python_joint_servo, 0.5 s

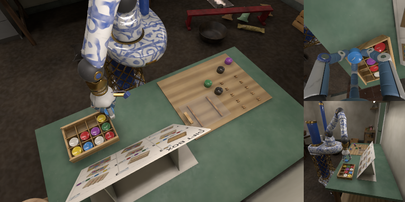R joints 11 36 -32 123 38 31 -13, 359 -233 866, 0 0 -100, 53 -85 0, 34, tips 0 -24 146, 23 13 146, -21 12 146. Torso joints 568. Base. Camera 754 -242 1511, -46 25 -85, 47 88 0
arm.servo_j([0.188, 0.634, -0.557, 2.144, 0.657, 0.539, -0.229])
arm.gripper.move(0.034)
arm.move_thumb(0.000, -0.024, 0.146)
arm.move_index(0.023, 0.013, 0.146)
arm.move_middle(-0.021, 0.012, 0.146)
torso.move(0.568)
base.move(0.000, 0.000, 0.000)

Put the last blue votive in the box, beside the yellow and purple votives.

arm.servo_j([0.386, 0.740, -0.547, 1.970, 0.649, 0.608, -0.326])
arm.gripper.move(0.019)
arm.move_thumb(0.000, -0.019, 0.144)
arm.move_index(0.017, 0.009, 0.144)
arm.move_middle(-0.013, 0.009, 0.143)
